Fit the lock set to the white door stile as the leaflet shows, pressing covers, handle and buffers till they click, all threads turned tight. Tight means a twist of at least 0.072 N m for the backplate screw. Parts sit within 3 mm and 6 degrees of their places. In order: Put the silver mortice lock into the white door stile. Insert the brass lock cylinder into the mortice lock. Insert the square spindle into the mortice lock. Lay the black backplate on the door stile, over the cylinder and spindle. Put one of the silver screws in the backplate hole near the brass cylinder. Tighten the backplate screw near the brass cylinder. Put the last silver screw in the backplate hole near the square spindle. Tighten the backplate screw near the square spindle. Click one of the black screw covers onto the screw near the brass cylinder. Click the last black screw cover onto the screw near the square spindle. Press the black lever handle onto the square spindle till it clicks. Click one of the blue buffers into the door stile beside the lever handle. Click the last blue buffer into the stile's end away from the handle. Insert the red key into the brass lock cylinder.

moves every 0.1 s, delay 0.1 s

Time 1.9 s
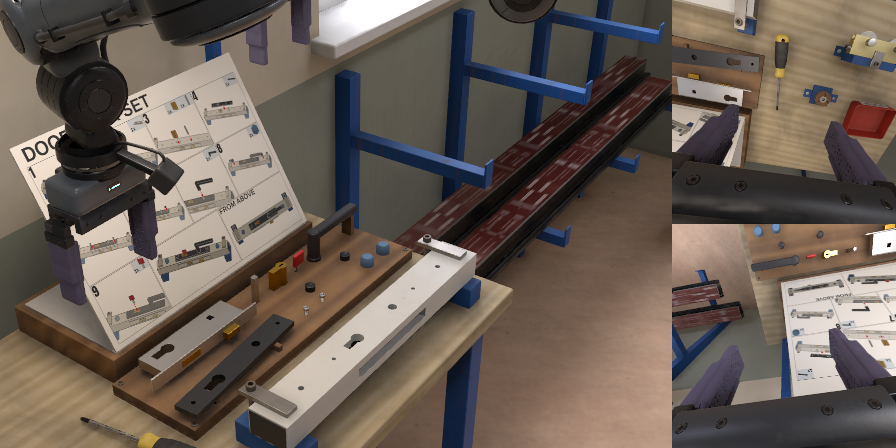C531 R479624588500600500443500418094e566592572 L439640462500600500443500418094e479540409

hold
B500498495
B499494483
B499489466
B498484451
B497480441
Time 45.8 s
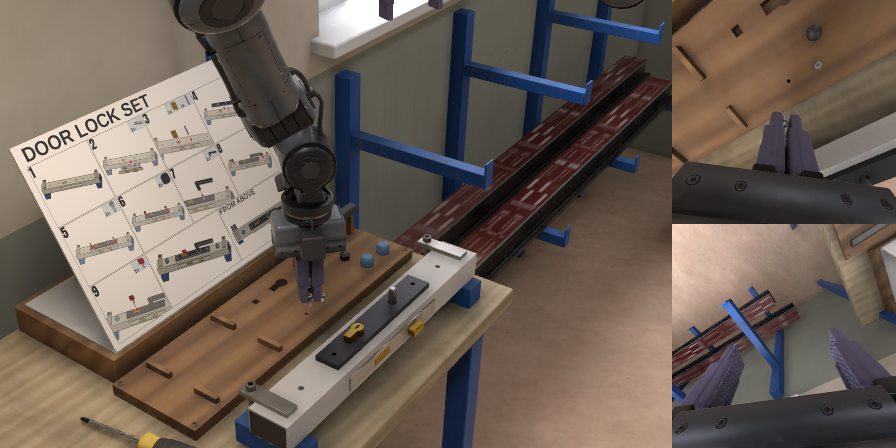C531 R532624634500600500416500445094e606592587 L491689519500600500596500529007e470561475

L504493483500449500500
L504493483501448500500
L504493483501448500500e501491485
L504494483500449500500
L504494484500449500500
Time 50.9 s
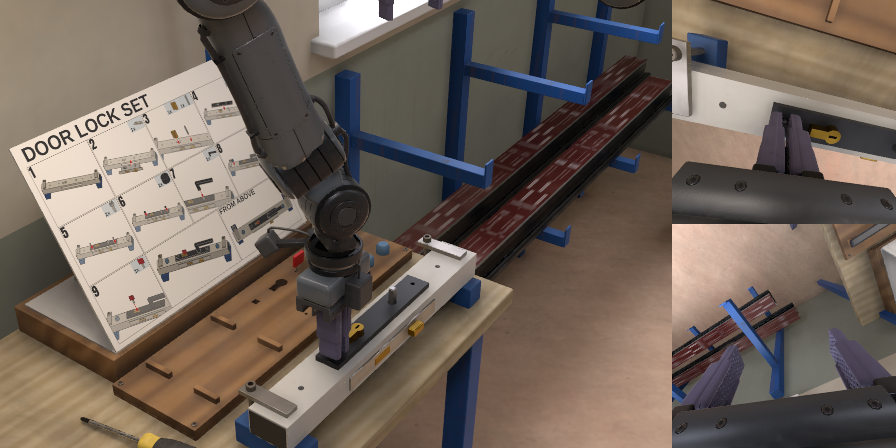C531 R532624633500600500416500445094e606592587 L500686485500600500562500578007e473550455

L500501501500553500500
L500501501500553500500
L500501501500553500500
L500501501500553499500
L500501501500553499500e497500507
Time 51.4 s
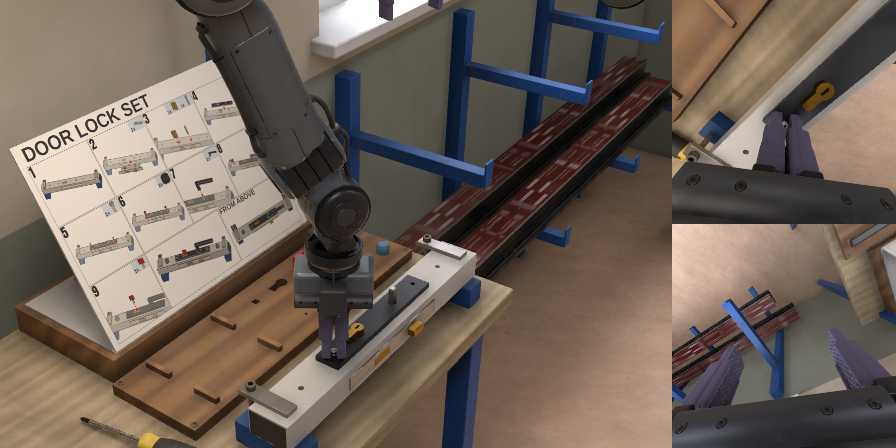C531 R532624634500600500416500445094e606592587 L499686485500600500599500488007e473550456

L500501501500553500500
L500501501500549500510
L500501501500530500507
L501501501500510500500
hold
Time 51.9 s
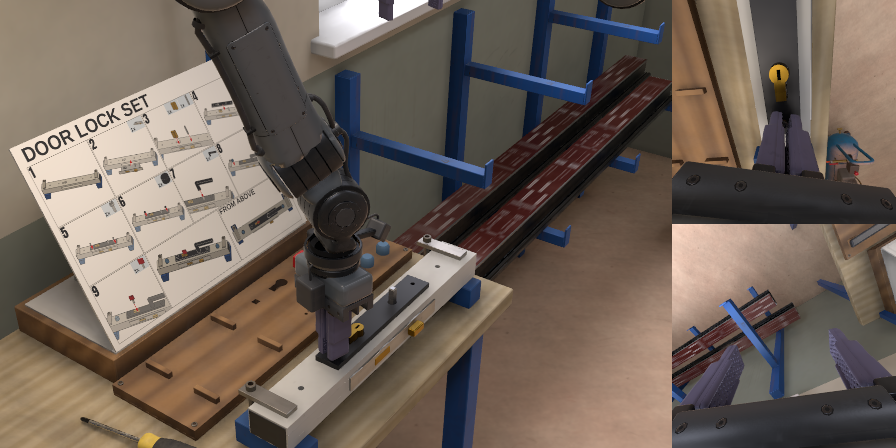C531 R532624634500600500416500445094e606592587 L499686485500600500562500422009e471550458

L500501500
hold
L500500499500496500500
L500500500500477500500
L500500500500457500500
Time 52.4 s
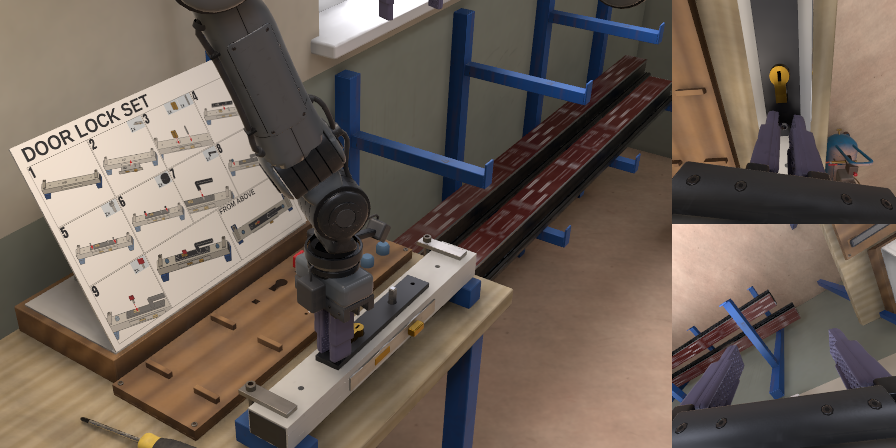C531 R532624634500600500416500445094e606592587 L500686485500600500568500426014e472550458

L500500500500449500500
L500500500500448500500
L500500500500447500500
L500500500500447500500
L500500500500447500500
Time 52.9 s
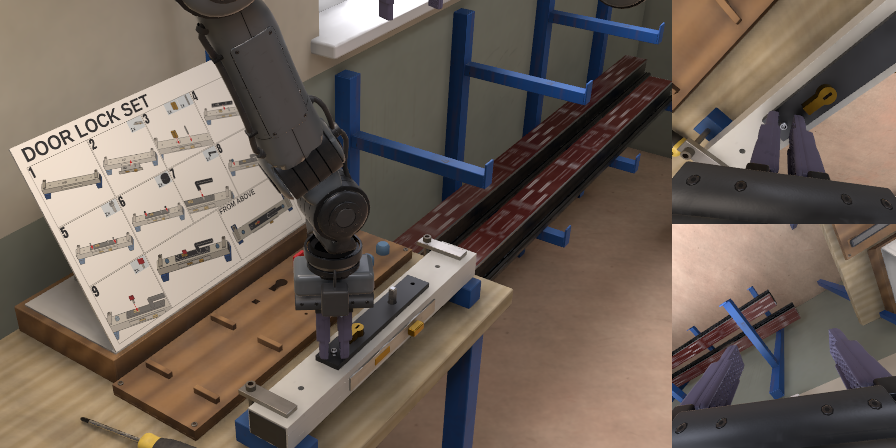C531 R532624634500600500416500445094e606592587 L500686485500600500599500515014e473550456

L500499500500447501500
L500499500500447501500e500500500
L500500500500447500500
L499500501500447500500
L500500499500447500500
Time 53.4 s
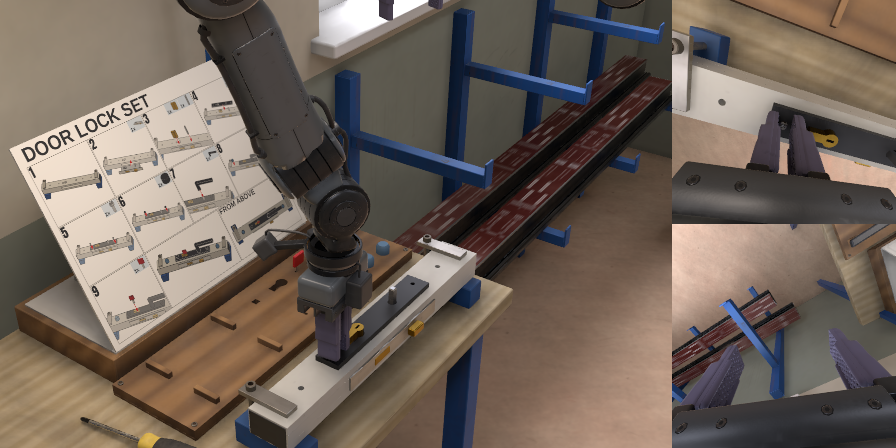C531 R532624634500600500416500445094e606592587 L499686486500600500538500592014e473550455

L500500500500447500500
L500500500500447500500
L500500500500448501500
L500500500500448501500
L500500500500447500500
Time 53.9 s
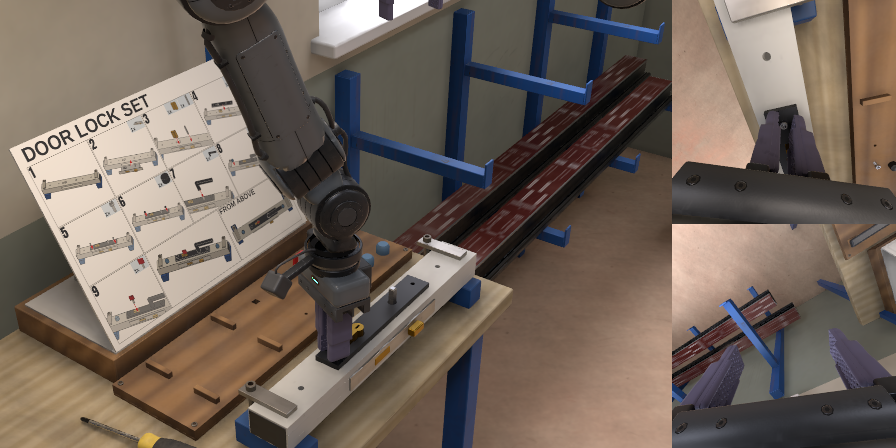C531 R532624634500600500416500445094e606592587 L499686485499600500442500581014e474551453

L500500500500447500500
L500500500500447500500
L501500500500447500500e500500501
L500500500500447500500
L499500501501447500500
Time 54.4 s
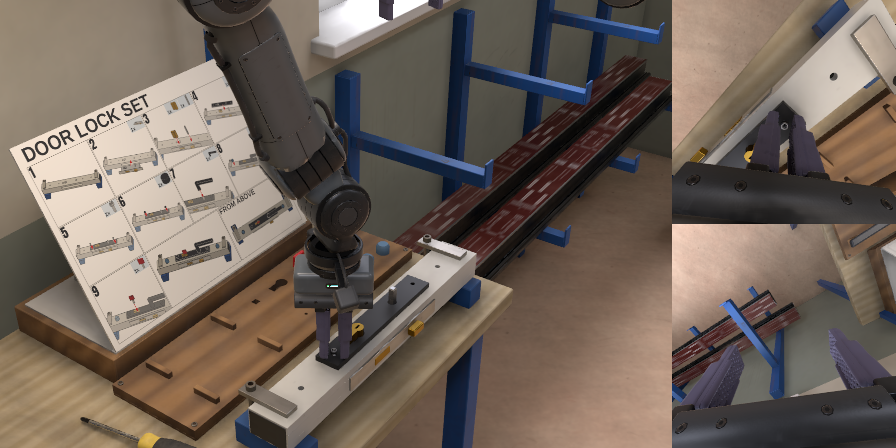C531 R532624634500600500416500445094e606592587 L500686485500600499400500492014e475551452

L501500499500447500500
L500500499500447500500
L500500501500447500500
L500500500500447500500
L500500500500447501500
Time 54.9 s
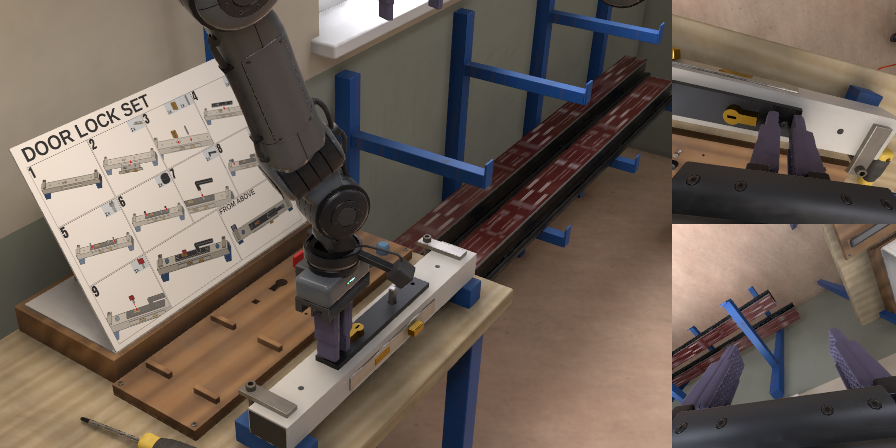C531 R532624634500600500416500445094e606592587 L499686486500600500455500411014e476551451

L500500500500451501500
L500500501500470500500
hold
hold
L501500499500500500486
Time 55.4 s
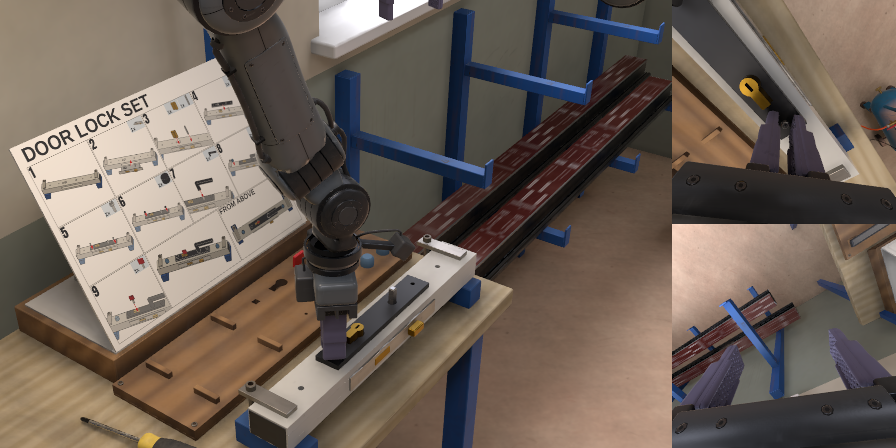C531 R532624634500600500416500445094e606592587 L499686486500600499511499401014e477552450

hold
hold
hold
hold
hold
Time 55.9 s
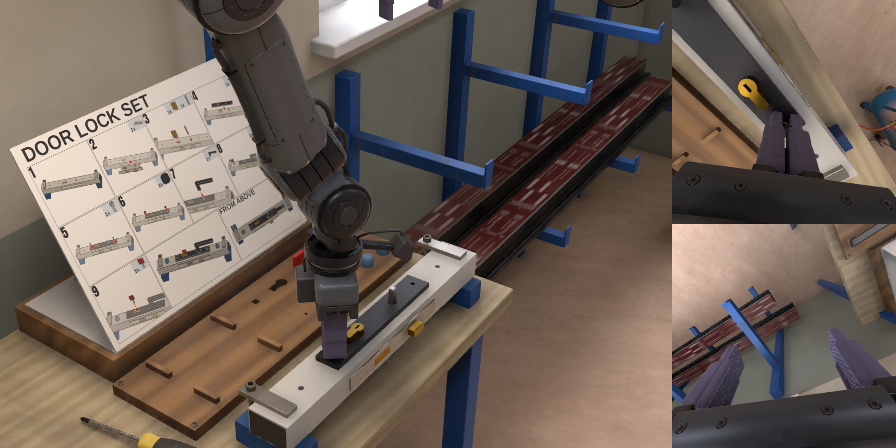C531 R532624634500600500416500445094e606592587 L500686485500600499511499401007e477552449

hold
hold
L500500500500523500500e497498503
L500500500500545500500
L500500500500552500500
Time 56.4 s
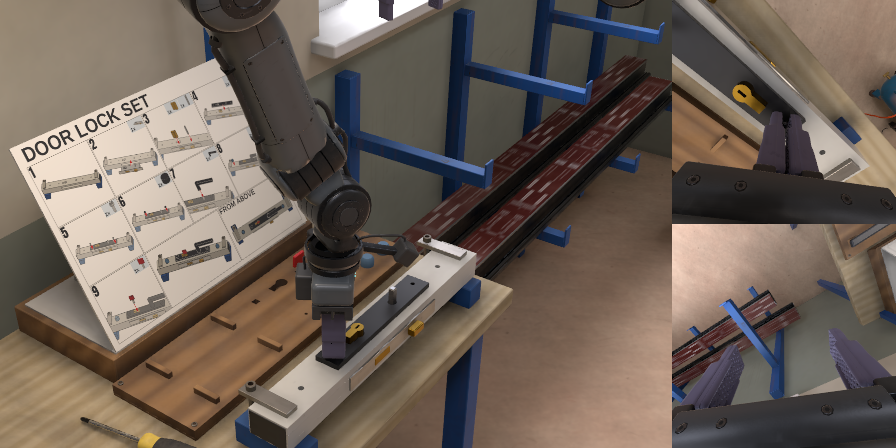C531 R532624634500600500416500445094e606592587 L500686485500600500486499401007e476552450

L500500500500553499500
L500500500500553499500
L500500501500553500500
L500500501500553500500
L500500501500552500500
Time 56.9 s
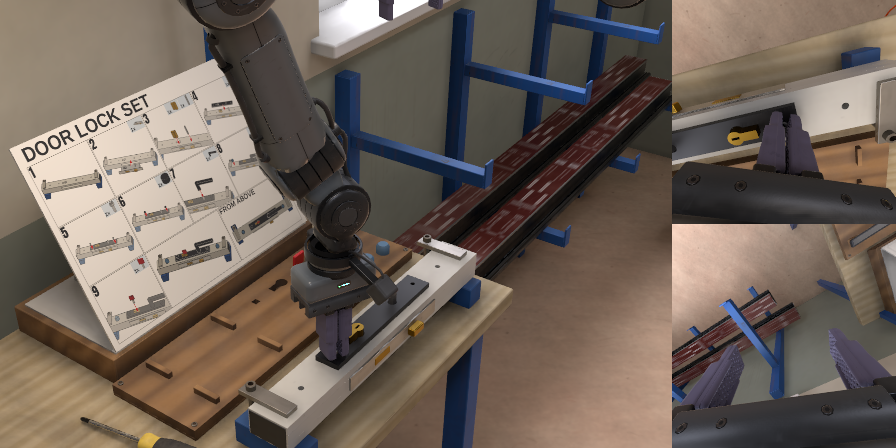C531 R532624634500600500416500445094e606592587 L499686485500600500408500460007e475551451

L500500501500553500500
L500500501500553500500
L500500501500553500500e497499505
L500500501500553500500
L500500501500553500500
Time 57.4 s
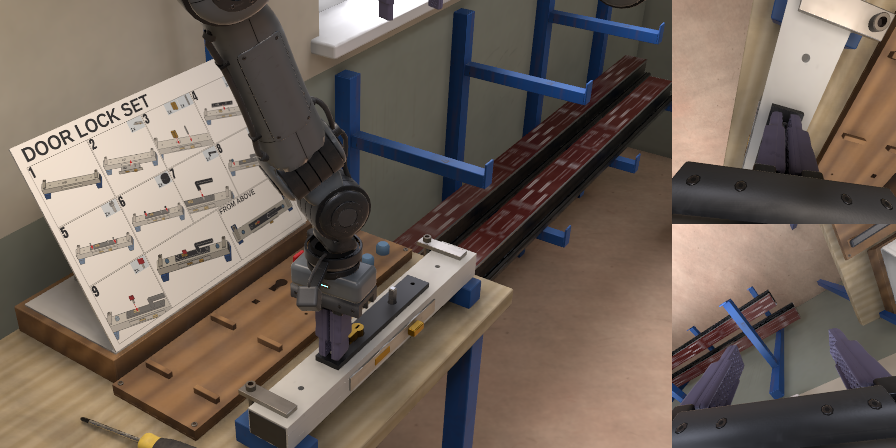C531 R532624634500600500416500445094e606592587 L499686485500600500418500557007e474551452

L500500501500553500500
L500500501499553500500
L500500500499553500500
L500500500500553500500
L500500500500552499500
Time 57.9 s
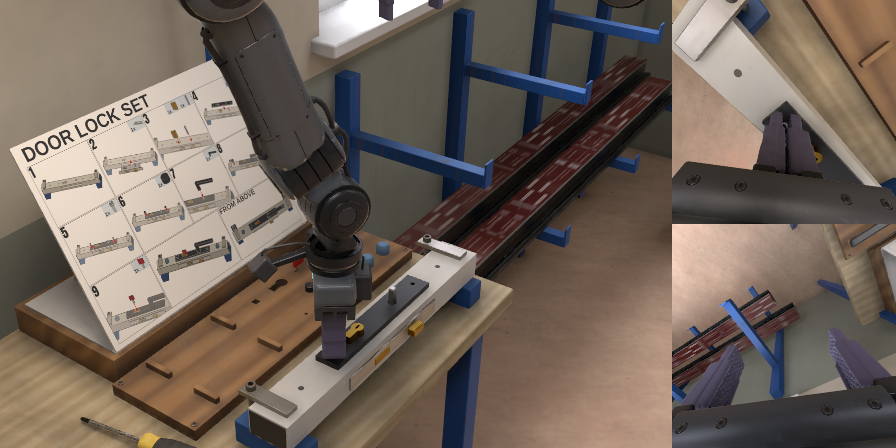C531 R532624634500600500416500445094e606592587 L499686485500600500506500600007e474551454

L500500500500552499500
L500500500500553500500e497499505
L500500500500553500500
L500500500500553500500
L500500500500553500500
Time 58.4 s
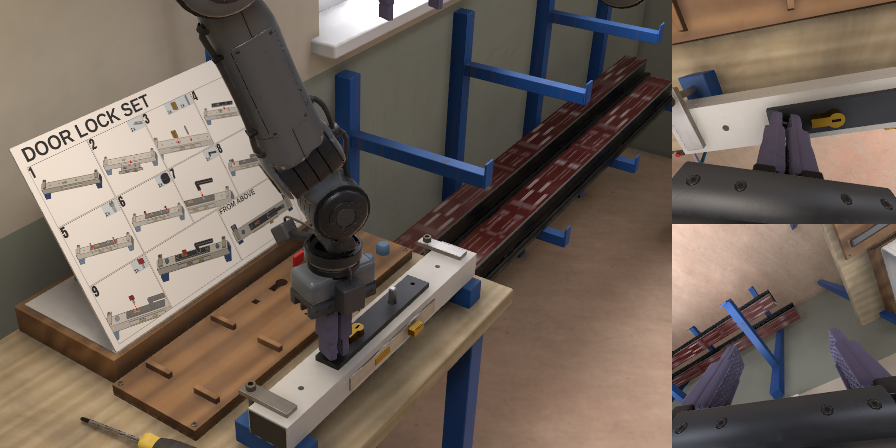C531 R532624634500600500416500445094e606592587 L499686485500600500588500547007e473550455

L500500500500553500500
L500500500500553500500
L500500500500553500500
L500500500499553500500
L500500500499549500510
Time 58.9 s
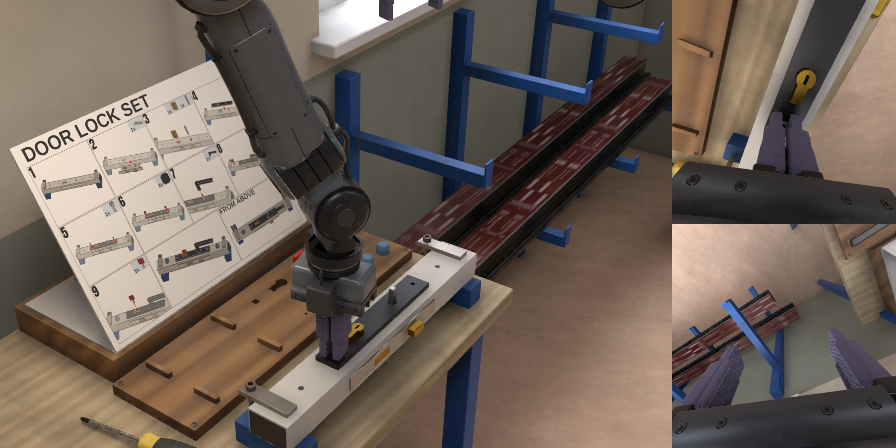C531 R532624634500600500416500445094e606592587 L499686485500600500586500449007e472550456

L500500500500530499507
L500500500500511499500
hold
L500500500500496500500
L500500500500477500500e499500502
